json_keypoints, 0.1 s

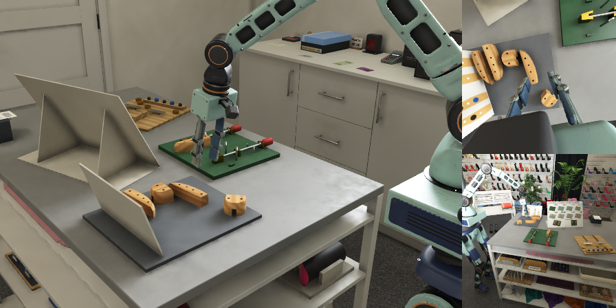R 544 288 135, 20 2 -98, 11 -99 0, 47. Base. Camera -362 977 638, 70 -59 -40, -65 -76 1
{"arm": {"points": [520.9, 284.8, 252.2, 540.8, 320.9, 134.6, 548.2, 254.6, 134.5]}, "base": [0.0, 0.0, 0.000]}

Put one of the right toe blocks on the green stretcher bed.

{"arm": {"points": [521.0, 283.8, 252.4, 540.8, 320.1, 134.9, 548.2, 253.8, 134.6]}, "base": [0.8, 12.3, 0.000]}
